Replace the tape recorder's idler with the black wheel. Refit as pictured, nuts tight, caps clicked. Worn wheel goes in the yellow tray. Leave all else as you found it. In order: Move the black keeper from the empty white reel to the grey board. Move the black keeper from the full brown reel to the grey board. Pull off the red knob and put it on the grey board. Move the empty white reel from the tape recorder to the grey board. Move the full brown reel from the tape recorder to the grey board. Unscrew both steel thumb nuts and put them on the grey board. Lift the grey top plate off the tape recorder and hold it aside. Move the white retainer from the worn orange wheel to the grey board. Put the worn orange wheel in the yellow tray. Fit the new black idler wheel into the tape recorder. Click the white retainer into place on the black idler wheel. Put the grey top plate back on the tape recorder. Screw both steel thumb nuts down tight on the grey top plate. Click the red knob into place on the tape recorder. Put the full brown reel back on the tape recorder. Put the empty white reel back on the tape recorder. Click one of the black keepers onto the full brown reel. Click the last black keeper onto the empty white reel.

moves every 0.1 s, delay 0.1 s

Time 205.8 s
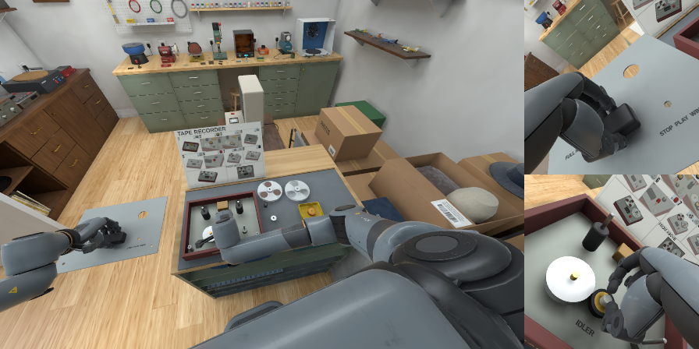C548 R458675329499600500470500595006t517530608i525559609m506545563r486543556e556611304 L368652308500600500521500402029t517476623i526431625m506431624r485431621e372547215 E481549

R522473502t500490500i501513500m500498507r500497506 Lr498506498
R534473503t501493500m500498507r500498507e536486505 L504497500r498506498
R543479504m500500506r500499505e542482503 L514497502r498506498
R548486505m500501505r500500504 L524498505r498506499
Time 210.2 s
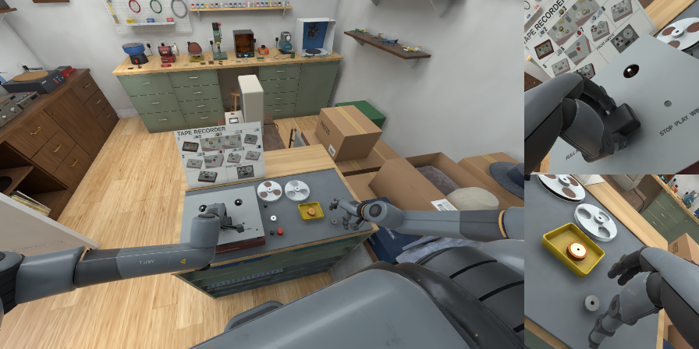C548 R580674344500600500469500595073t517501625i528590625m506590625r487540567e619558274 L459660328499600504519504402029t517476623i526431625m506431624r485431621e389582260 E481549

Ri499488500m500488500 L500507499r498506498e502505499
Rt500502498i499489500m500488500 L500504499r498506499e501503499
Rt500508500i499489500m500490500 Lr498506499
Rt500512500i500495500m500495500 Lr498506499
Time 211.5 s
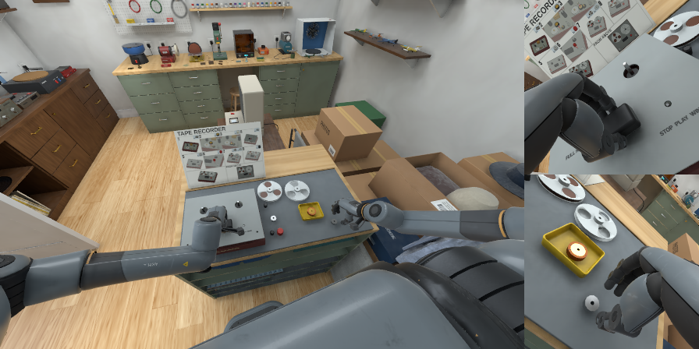C548 R580674344499600500469500595034t517521623i526571624m506571624r487540567e619558274 L459665328499600504519504402029t517476623i526431625m506431624r485431621e390584260 E481549

L500503499r498507498
L500503499r498507498
L501503499r498506499
L501503499r498506499
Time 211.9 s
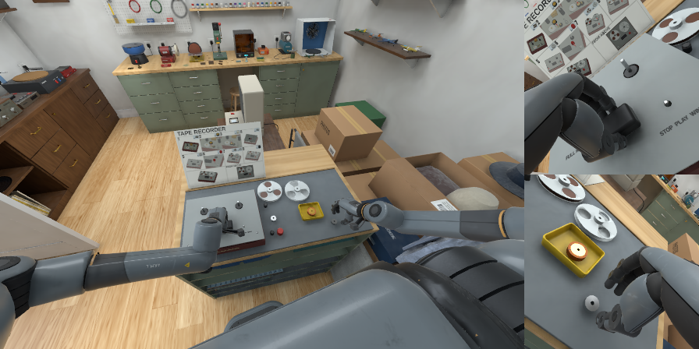C548 R580674344500600500469500595036t517521623i526573625m506573625r487540567e619558274 L459667328499600504519504402029t517476623i526431625m506431624r485431621e391585259 E481549

L500503499r498506498
L500503499r498507498
L500503499r498507498
L500503499r498506499
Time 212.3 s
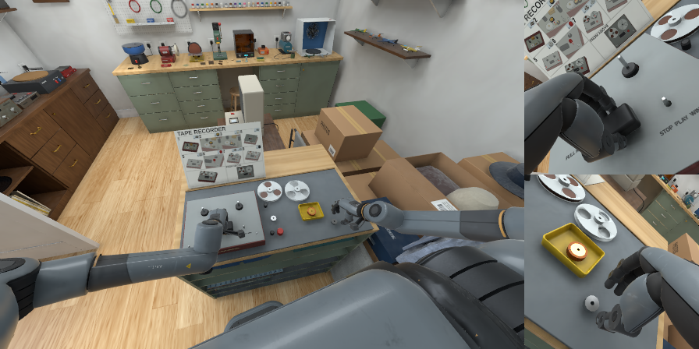C548 R580674344500600500469500595036t517521623i526573625m506573625r487540567e619558274 L459669328499600504519504402029t517476623i526431625m506431624r485431621e392586259 E481549

L500504499r498506499
L500498500r498506499
Lr498506498
Lr498507498
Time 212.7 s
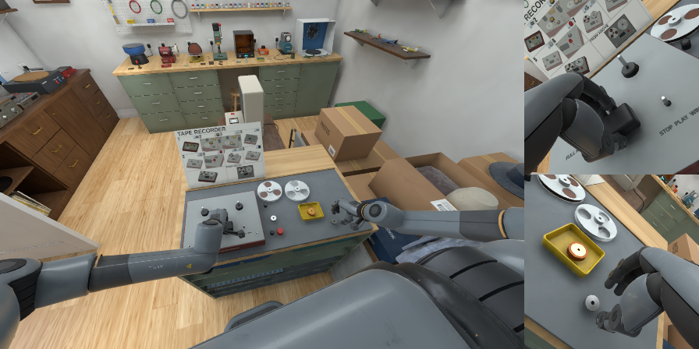C548 R580674344499600500469500595036t517521623i526573625m506573625r487540567e619558274 L459669328499600504519504402029t517476623i526431625m506431624r485431621e391587259 E481549

Lr498507498
Lr498506499
Lr498506499
L501500500500500500500t506454479i498529488m500516493r499505499
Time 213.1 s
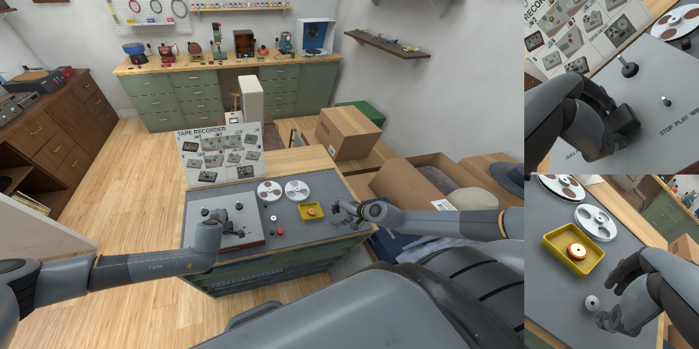C548 R580674344499600500469500595036t517521623i526573625m506573625r487540567e619558275 L459669328499600504519504402029t517476623i526431625m506431624r485431621e391587259 E481549

L501500499t502478494i500514496m500508497r499503499
L501499499t500501500i500499500m500499500r500500499
Lr500499500
Lt500501500i500499500m500498500r500498500
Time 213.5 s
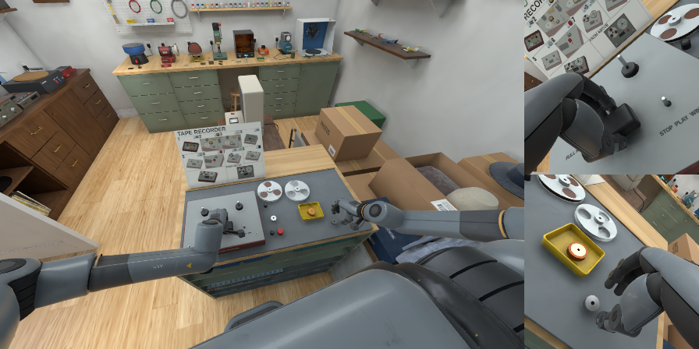C548 R580674344500600500469500595036t517521623i526573625m506573625r487540567e619558274 L459669328499600503519503402032t517478623i526429625m506430625r485430621e392587259 E481549

Lt500501500i500498500m500498500r500498500
L500500499t501503500i500497500m500496500r500496500
Lt500507500i501493499m500492500r499492500
Lt500505500i501495499m500494500r500495500
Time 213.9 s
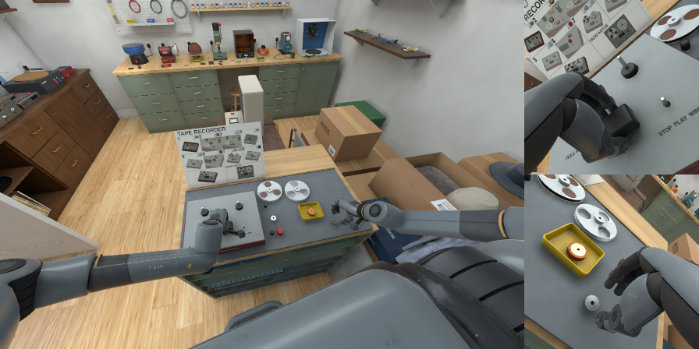C548 R580674344499600500469500595036t517521623i526573625m506573625r487540567e619558275 L459669328499600504519504402038t517481623i526427625m506426625r485427621e391587259 E481549

L499495500t500502500i500497499m500498500
L499487500
L501481501t500499500i500501500m500502500
L504479501500501500500
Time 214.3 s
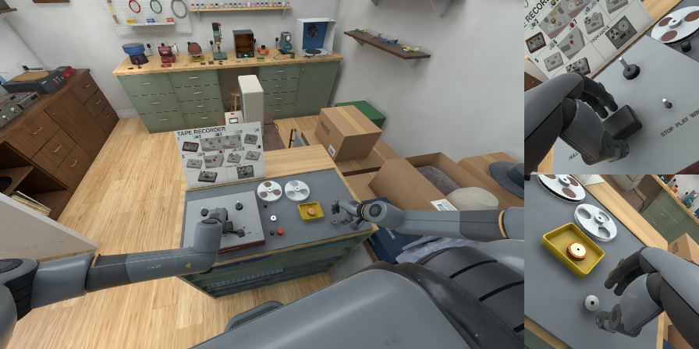C548 R580674344499600500469500595036t517521623i526573625m506573625r487540567e619558275 L459665328499600504519504402045t517484623i526423624m506422625r485422621e390585259 E481549

L513480505500506500500e501489510
L525482510499512500500e507488517
L533487513499515500500e514492521
L537493514499516500500e517495522
